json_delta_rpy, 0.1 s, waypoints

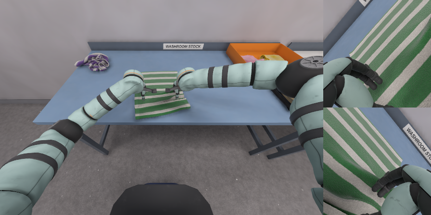R 626 -83 833, -1 0 -100, 100 7 -1, 40, tips 13 13 104, 18 65 105, 3 66 105. L 614 100 834, 0 -1 -100, -100 -6 0, 39, tips 13 -14 105, 18 -66 106, 4 -66 105. Base. Head 0 40. Camera 191 0 1280, 60 0 -80, 0 -100 0

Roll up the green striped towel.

{"right": {"position": {"x": -0.1, "y": 0.2, "z": -0.2}, "thumb": {"thumb_x": 0.1, "thumb_y": 0.1, "thumb_z": 0.0}, "index": {"index_x": 0.0, "index_y": 0.2, "index_z": 0.0}, "middle": {"middle_x": 0.0, "middle_y": 0.6, "middle_z": 0.0}}, "left": {"position": {"x": 0.2, "y": 0.4, "z": 0.0}, "rotation": {"roll": -0.1, "pitch": -0.1, "yaw": 0.0}, "thumb": {"thumb_x": 0.1, "thumb_y": 0.2, "thumb_z": 0.0}, "index": {"index_x": 0.0, "index_y": 0.7, "index_z": 0.0}, "middle": {"middle_x": 0.1, "middle_y": -0.3, "middle_z": 0.0}}, "base": {"forward": 0.1, "left": -0.1, "turn_left": 0.0}, "head": {"pan": -0.1, "tilt": 0.0}}
